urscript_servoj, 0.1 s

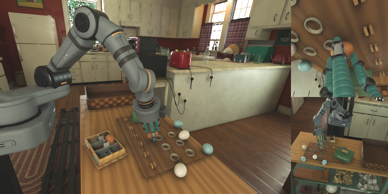R joints -39 84 41 101 26 49 -11, 553 -94 54, 33 27 -91, -91 -18 -38, 43. Torso joints 655. Base. Camera 277 -580 434, 40 85 -35, 91 -42 4
servoj([-0.6862, 1.4684, 0.7089, 1.7620, 0.4500, 0.8603, -0.1962])
rq_move(170)
set_torso([0.655])
set_base([0.000, 0.000, 0.0000])

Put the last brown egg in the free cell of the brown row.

servoj([-0.5888, 1.3012, 0.7114, 1.6944, 0.2649, 0.9321, 0.1220])
rq_move(174)
